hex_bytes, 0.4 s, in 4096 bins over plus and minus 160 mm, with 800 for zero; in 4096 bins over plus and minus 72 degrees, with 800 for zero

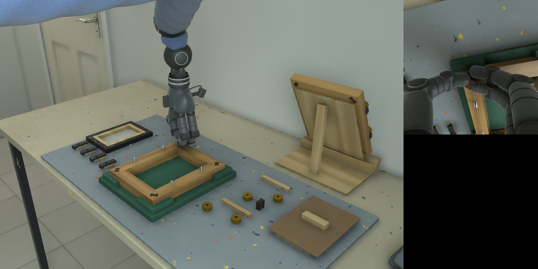R -69 557 1084, 0 100 1, 47 1 -88, 0, tips 0 -13 159, 15 7 159, -15 11 160. Base. Camera 614, -1 44 90, 100 1 0

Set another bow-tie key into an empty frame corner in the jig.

800800800800800800F5A8007C98078008357FF800854811800800800
